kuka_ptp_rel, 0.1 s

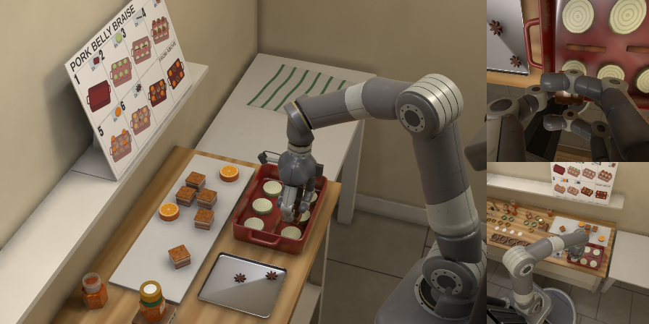R joints -7 13 -17 115 -3 68 35, 502 -16 108, -5 17 -98, 31 -94 -18, 41, tips 0 -30 175, 30 -21 141, 0 34 182, -30 -21 141. Torso joints 676. Base. Camera -219 1076 1376, 48 -59 -65, -78 -62 -1

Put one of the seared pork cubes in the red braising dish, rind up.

PTP_REL {A1 0.05, A2 0.48, A3 0.07, A4 0.25, A5 0.52, A6 -0.81, A7 0.01}
GRIP(25.9)
